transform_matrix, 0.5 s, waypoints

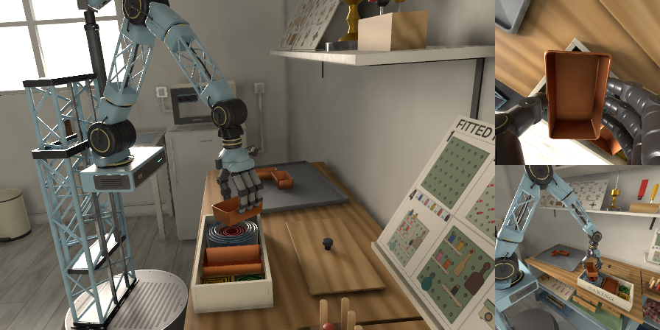R 581 -247 145, 2 -1 -100, 75 -66 2, 81, tips 0 -55 176, 30 49 178, 0 49 178, -30 49 178. Camera 789 -1322 604, -15 94 -30, 99 14 -6
matrix: 0.661 0.750 0.022 0.581 0.750 -0.661 -0.006 -0.247 0.010 0.021 -1.000 0.145; gripper: 0.081; thumb: 0.000 -0.055 0.176; index: 0.030 0.049 0.178; middle: 0.000 0.049 0.178; ring: -0.030 0.049 0.178

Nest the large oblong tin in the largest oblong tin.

matrix: 0.966 0.257 0.013 0.588 0.257 -0.966 -0.014 -0.411 0.009 0.017 -1.000 0.142; gripper: 0.066; thumb: 0.000 -0.042 0.175; index: 0.030 0.043 0.177; middle: 0.000 0.042 0.177; ring: -0.030 0.042 0.177
